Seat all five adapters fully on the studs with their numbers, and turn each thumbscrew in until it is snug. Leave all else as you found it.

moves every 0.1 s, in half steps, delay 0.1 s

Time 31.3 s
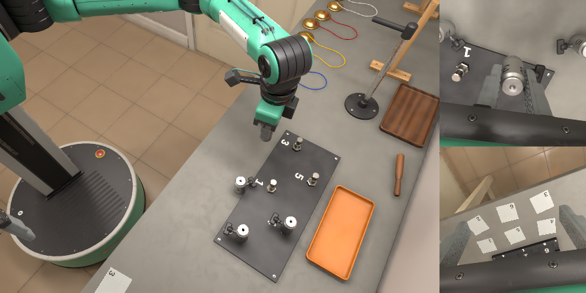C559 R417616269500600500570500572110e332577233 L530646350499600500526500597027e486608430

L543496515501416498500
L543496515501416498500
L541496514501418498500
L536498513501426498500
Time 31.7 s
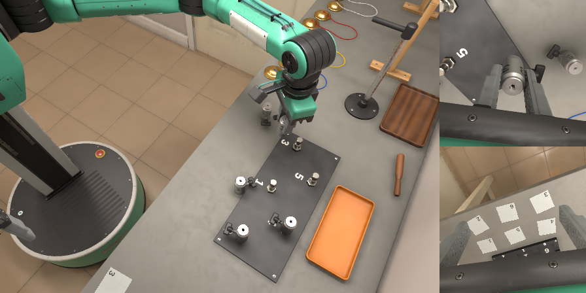C559 R417616269500600500570500572110e332577233 L540646353499600500462500592027e486609427

L530498512501438498500e502496482
L515496507500464500500e500496488
Le501498491
L497496501
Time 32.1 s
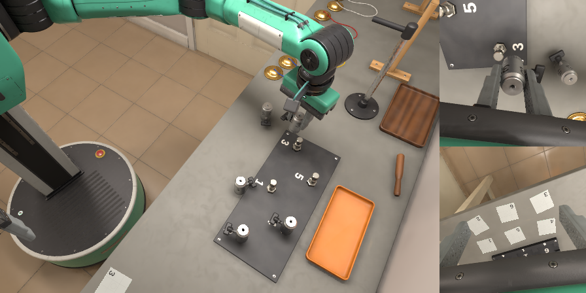C559 R417616269500600500570500572110e332576233 L546646355499600500431499572027e486608425

hold
L499498497
L509506489
L519512481
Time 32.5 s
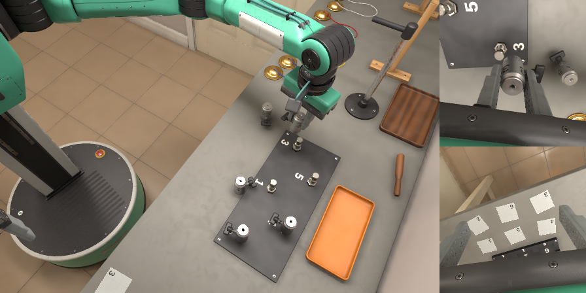C559 R417616270500600500570500572110e332576233 L547647354499600500431499572027e487608423

L518518483
L509520489499500497500
L502518497
L497516501
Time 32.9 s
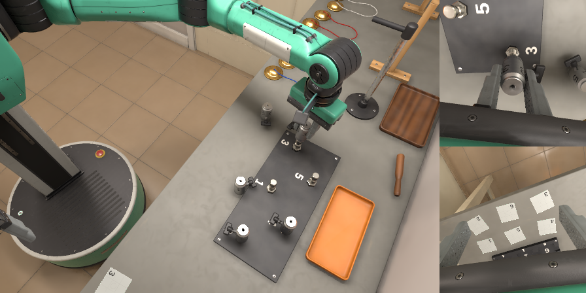C559 R417616269500600500570500572110e332576233 L551652351500600500431500572027e487610419

L497516501
L497516501
L497520498
L497528498
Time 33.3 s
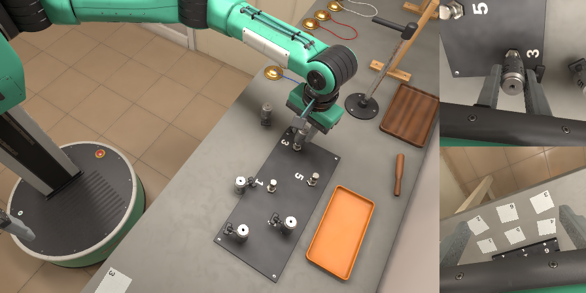C559 R417616269500600500570500572110e332576233 L551657351500600500431500572027e487612419

L497528498
L498524499
L497514501
hold
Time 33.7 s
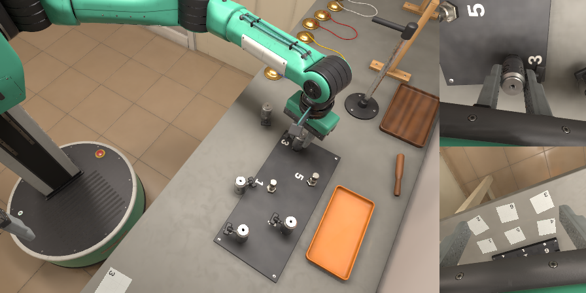C559 R417616269500600500570500572110e332576233 L550662351500600500431500572027e486614420

hold
hold
L498504499500500500517
hold
hold
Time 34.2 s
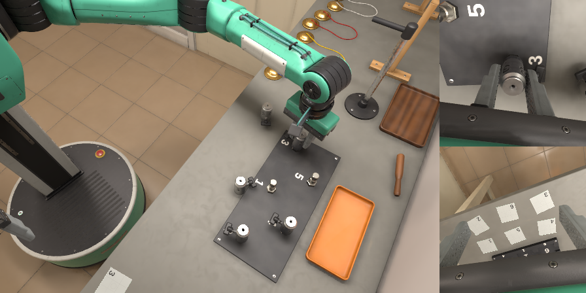C559 R417616269500600500570500572110e332577233 L551662351500600500431500572044e486615419

hold
hold
L497498501
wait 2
L497476501
L495454504e503480495
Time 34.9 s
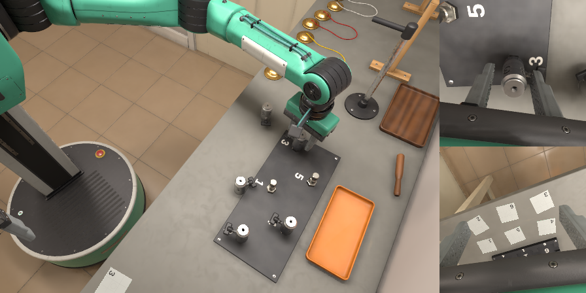C559 R417616269500600500570500572110e332577233 L551661351500600500431500572044e487614419

L482436517505500496500e500474514
L468434536507500493500e499476539
L449456562513502487500e491484575
L435484582518502483500
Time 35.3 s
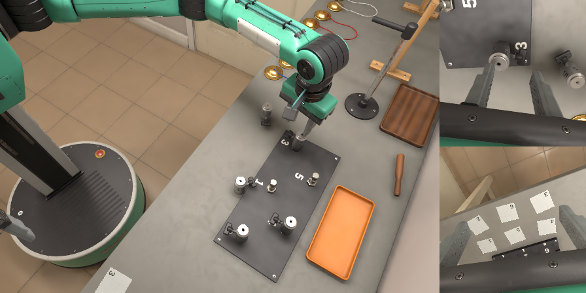C559 R417616269500600500570500572110e332577233 L544649359506600506431500573044e486609431

L430498586519502481500
L437506578518502483500
L455520552512502489500
L475532525
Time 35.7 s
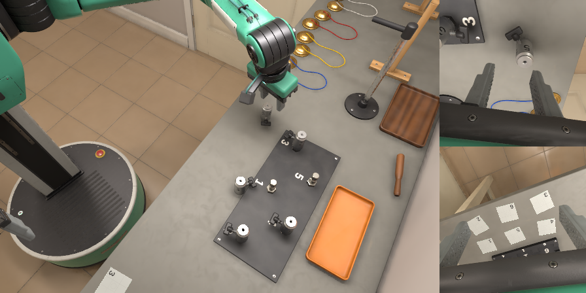C559 R417616270500600500570500572110e332577233 L532651375519597517433501574044e480609449

L489524510
hold
hold
hold
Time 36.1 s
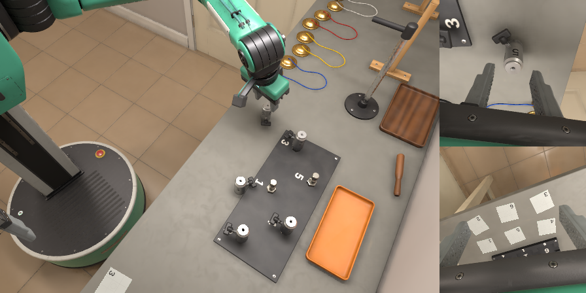C559 R417616269500600500570500572110e332577233 L531654376519597517433500574044e480610451

hold
L499512502
L502528504
L503534507
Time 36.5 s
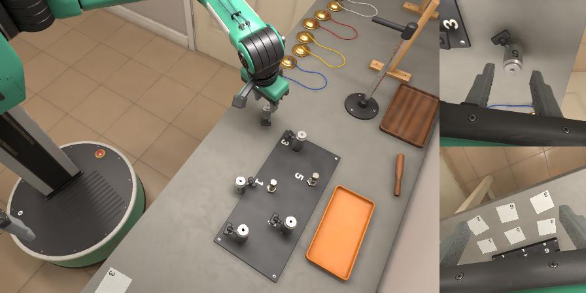C559 R417616269500600500570500572110e332577233 L531658377519597517433500574044e479611451

L503532507
L503528507
L504524505
L501514503
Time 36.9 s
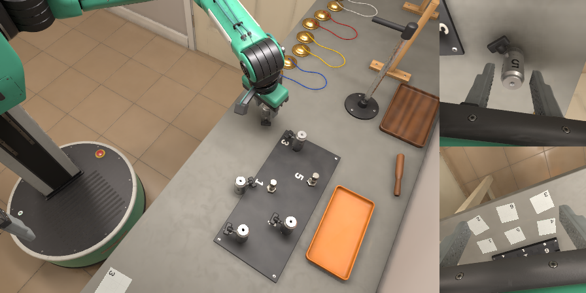C559 R417616269500600500570500572110e332577233 L533665378519597517433500574044e479613452

hold
hold
L497496501500500500460
L497498501500498500460
L497498501500498500464
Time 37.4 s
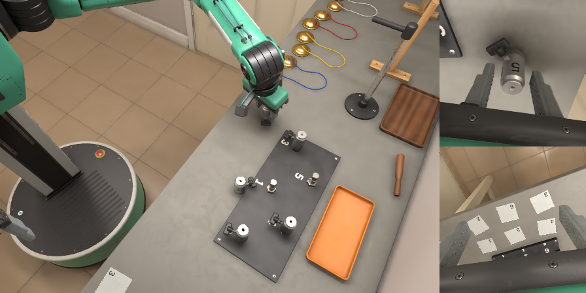C559 R417616269500600500570500572110e332577233 L533665378519597518433500574028e479613452

L496498500500500500500
hold
hold
L498498499
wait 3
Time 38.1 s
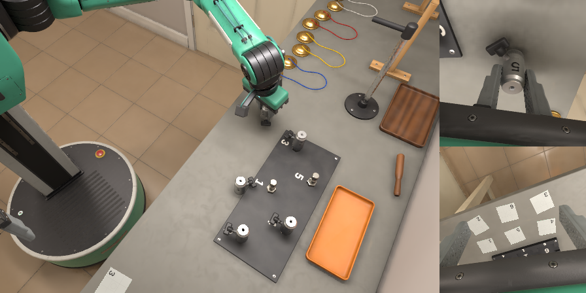C559 R417616269500600500570500572110e332577233 L533665378519597518432500574027e479613451

L497472501e503490495
L498444499e504482493
L501418494e508480484
L504408486500504500500e511480474
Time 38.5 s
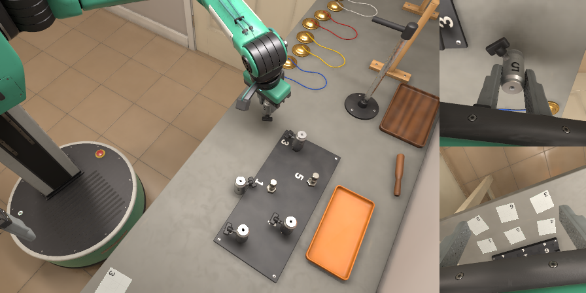C559 R417616270500600500570500572110e332576232 L533652377519597517433500574027e480609451

L510428473500524500500e510484476
L514460462500546500500
L521480452500560500500
L524488447498568499500
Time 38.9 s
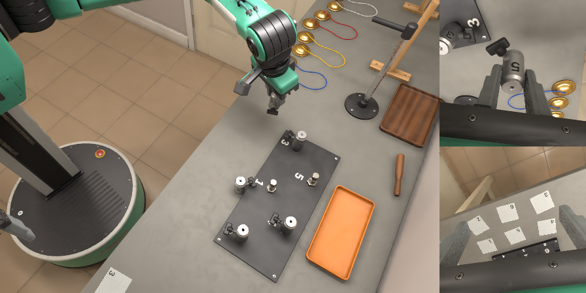C559 R417616269500600500570500572110e332577233 L537644370522597511458499591027e482607445

L524494439498574499500
L526498436498574499500
L525498433499574497500e512496458
L525496433499574497500
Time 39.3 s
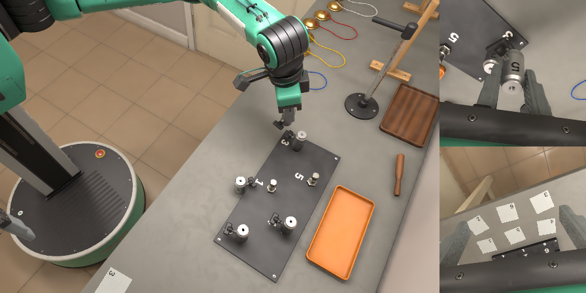C559 R417616269500600500570500572110e332577233 L543644355525597497514500599027e484607438

L524494435498574499500
L524496435498574499500
L523498434500574500500
L523498434500574500500
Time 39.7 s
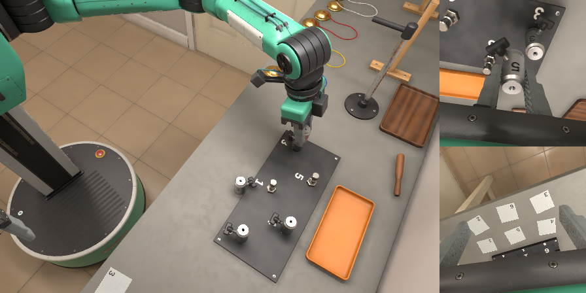C559 R417616270500600500570500572110e332577233 L549644341518597483565501576027e486608426

L522496436499574497500
L519494439499572497500e504488415
L517496447498562499500
L513496461498548499500
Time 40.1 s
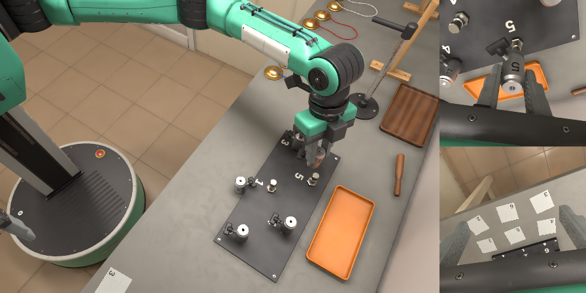C559 R417616269500600500570500572110e332576233 L554644327507597476595501532027e487606409

L506498480499526497500
L499494494499508497500
hold
L496496502500500500500
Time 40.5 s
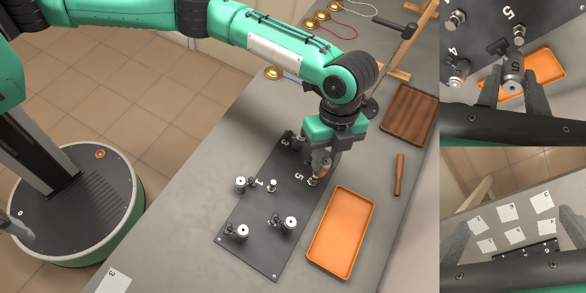C559 R417616270500600500570500572110e332576233 L555644324505597474598500520027e487606404

hold
L497500501
L499512506
L503524511
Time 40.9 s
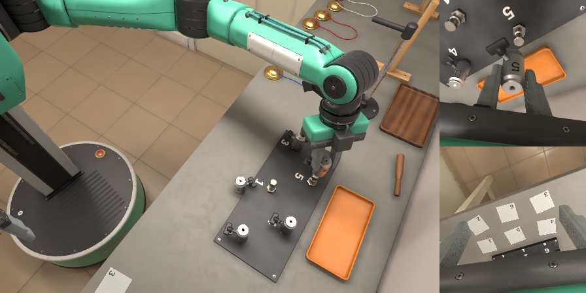C559 R417616269500600500570500572110e332577233 L556646325505597475598500520027e487606404

L501526510
L499522506
L496518502
L496514500
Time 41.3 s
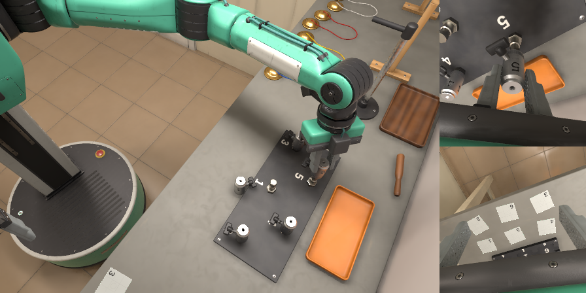C559 R417616269500600500570500572110e332576233 L556652326505597475598500520027e487609406

L497514501
L497516501
L496522502
L496524502
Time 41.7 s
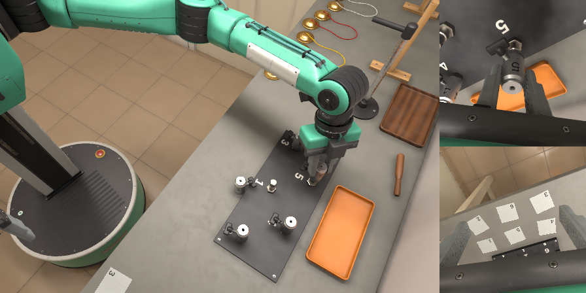C559 R417616269500600500570500572110e332577233 L556656326505597474598500520027e487611406

L496526502
L496524502
L496514502
L496502502
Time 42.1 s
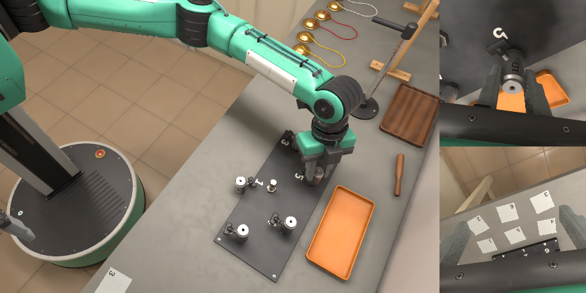C559 R417616269500600500570500572110e332576233 L556661326505596474598500520027e487614406

hold
hold
L496502502502500501510
hold
hold
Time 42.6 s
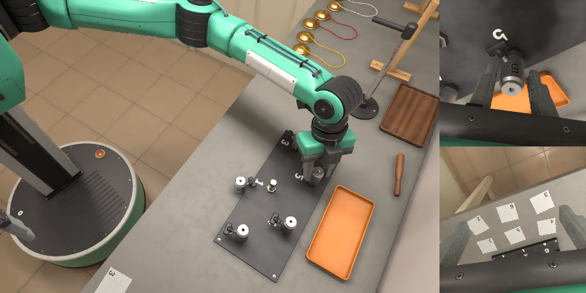C559 R417616270500600500570500572110e332577233 L557661326505597475598500521037e487614406

L496496500
hold
hold
hold
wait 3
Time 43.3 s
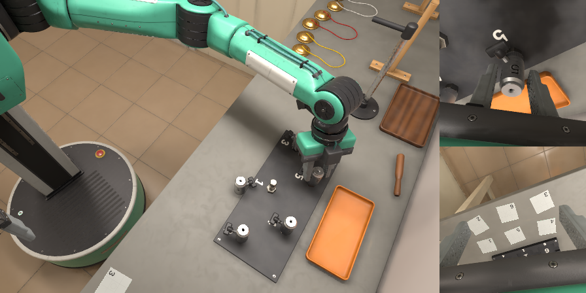C559 R417616269500600500570500572110e332577233 L556661326505597475598501520037e487614406

L494496501
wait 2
L497496501
hold
L497492501
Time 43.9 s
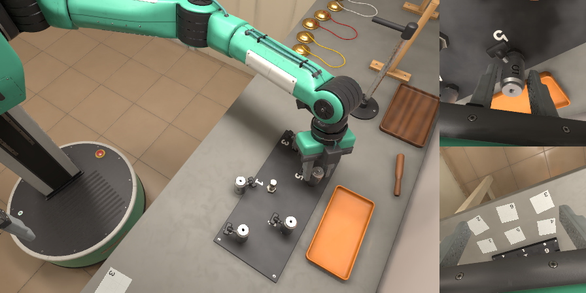C559 R417616269500600500570500572110e332577233 L556661326505597475598501520037e487614406

L497476501
L493456500
L473438497503500499500e504470500
L451434495506498501507
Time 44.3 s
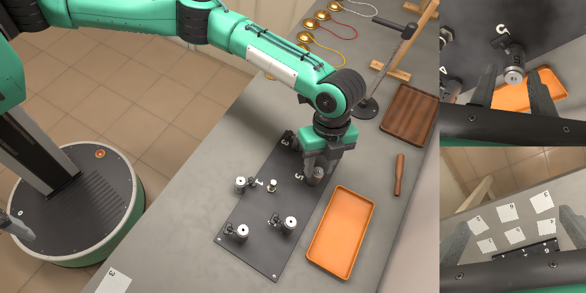C559 R417616269500600500570500572110e332577233 L554653326505597476598500520037e487610407

L421456495512496503500
L395484493518496504500
L383498491520496506500
L383502491520496506500
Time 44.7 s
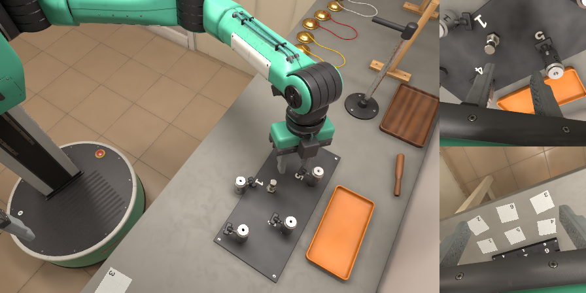C559 R417616269500600500570500572110e332577233 L534647325503599487597500524044e487608413

L387504493520496506500e501496491
L395510493519496507500
L429524496511498505500
L464534497
